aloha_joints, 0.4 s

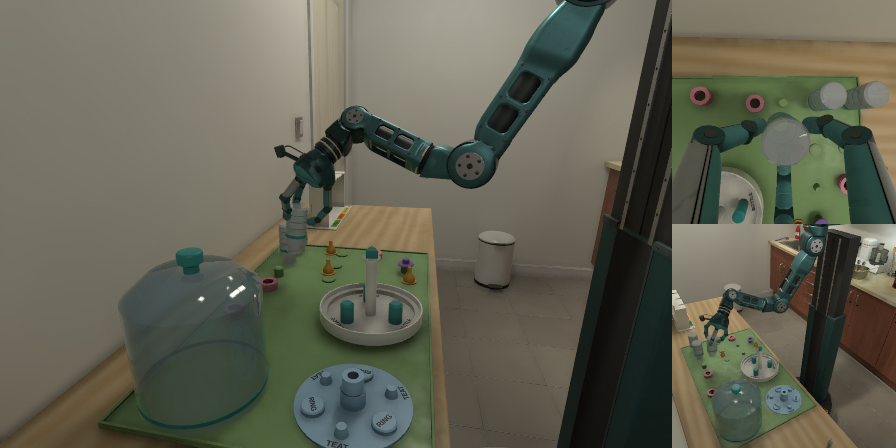R joints 18 21 92 39 -78 102, 601 -96 179, 41 -13 -90, -54 -83 -13, 49, tips 0 -32 152, 29 17 152, -29 17 152. Torso joints 841. Base. Camera 383 749 421, 14 -94 -30, -99 -15 -1
[0.311, 0.362, 1.612, 0.684, -1.353, 1.777, 0.33, 0.000, -0.032, 0.152, 0.029, 0.017, 0.152, -0.029, 0.017, 0.152, 0.841, 0.000, 0.000, 0.000]

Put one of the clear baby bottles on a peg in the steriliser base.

[0.346, 0.061, 2.011, 0.735, -1.413, 1.787, 0.23, 0.000, -0.024, 0.150, 0.018, 0.010, 0.149, -0.018, 0.010, 0.149, 0.841, 0.000, 0.000, 0.000]
